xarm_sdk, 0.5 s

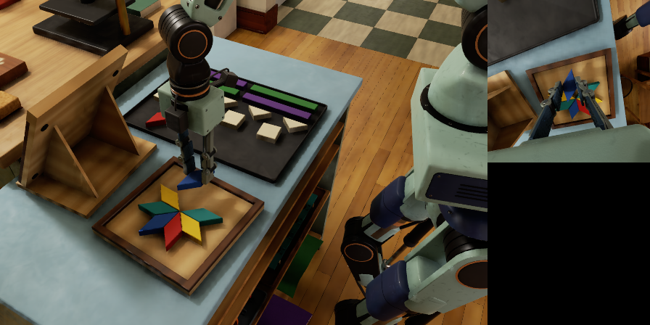R 478 110 87, 1 -1 -100, -94 34 -1, 31. Base. Camera 253 678 689, 17 -70 -70, -97 -23 0
arm.set_servo_cartesian([478.4, 110.1, 87.1, -179.5, -0.3, -110.2])
arm.set_gripper_position(191)
base.move(0.0, 0.0, 0.0)

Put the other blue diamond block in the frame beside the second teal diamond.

arm.set_servo_cartesian([465.6, 132.5, 69.8, -179.8, 0.2, -110.7])
arm.set_gripper_position(168)
